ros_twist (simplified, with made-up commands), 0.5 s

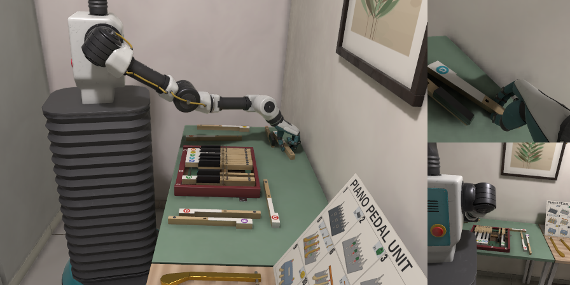R 706 -132 17, 4 -1 -100, 100 -5 4, 16, tips 15 31 125, 24 61 126, 6 61 126, -10 41 65, -21 39 59. Base. Camera 139 -1417 665, 18 89 -42, 98 -19 2

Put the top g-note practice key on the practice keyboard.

twist: {linear: {x: 0.000, y: -0.001, z: 0.035}, angular: {x: 0.00, y: 0.00, z: 0.00}}
gripper: {position: 0.000}
thumb: {thumb_x: 0.000, thumb_y: 0.013, thumb_z: -0.005}
index: {index_x: -0.001, index_y: -0.008, index_z: -0.001}
middle: {middle_x: -0.001, middle_y: -0.009, middle_z: -0.003}
ring: {ring_x: 0.000, ring_y: 0.000, ring_z: -0.005}
little: {little_x: 0.002, little_y: 0.002, little_z: -0.006}
cmd_vel: {linear: {x: 0.000, y: 0.000}, angular: {z: 0.000}}
